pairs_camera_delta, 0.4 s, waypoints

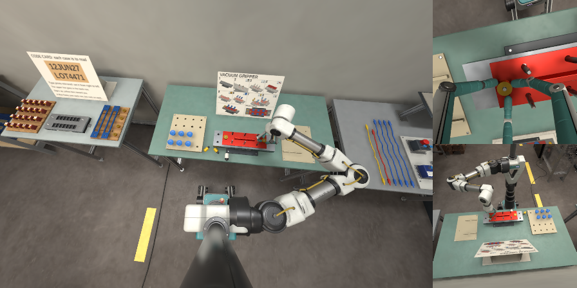R 303 -23 917, 0 36 93, -69 -68 27, 30, tips 0 -21 198, 16 10 198, -17 17 199. Base. Camera 955, -1 -36 -93

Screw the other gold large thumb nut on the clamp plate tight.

position x=+0 y=+0 z=+0 rotation rx=+0.0 ry=-0.3 rz=-0.8 grip=-4 thumb thumb_x=+0 thumb_y=+4 thumb_z=+1 index index_x=+3 index_y=+0 index_z=+1 middle middle_x=+2 middle_y=-8 middle_z=+0 | base forward=+0 left=+0 turn_left=+0.0
